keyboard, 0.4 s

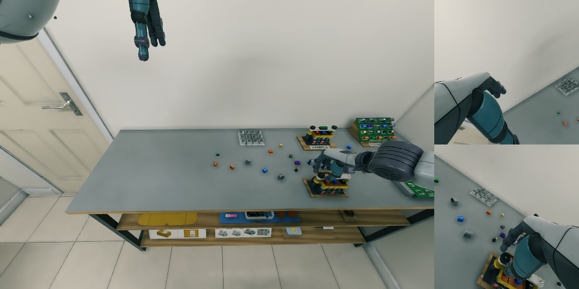R 437 535 375, 0 100 0, -2 0 100, 10, tips 8 38 153, 35 81 156, 9 55 88. L -168 96 467, 0 100 0, 2 0 -100, 119, tips 21 14 152, 30 -130 154, 6 -130 154. Base. Camera 649, 0 70 72, 100 0 0

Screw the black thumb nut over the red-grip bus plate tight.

R> x10 thumb 0 9 0 index 1 -8 -1
